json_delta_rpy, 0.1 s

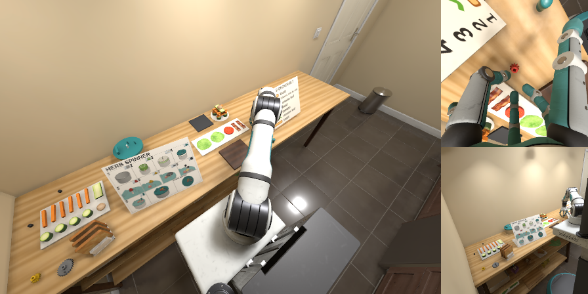R 508 -550 949, 0 1 -100, 16 99 1, 32, tips 0 -25 147, 107 -35 135, 14 19 147, -14 19 147, -113 -37 129. Base. Camera 4 139 1740, 50 -36 -79, -59 -81 0

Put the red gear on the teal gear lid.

{"arm": {"position": {"x": 0.4, "y": 0.0, "z": -8.3}, "grip": 0.21}}
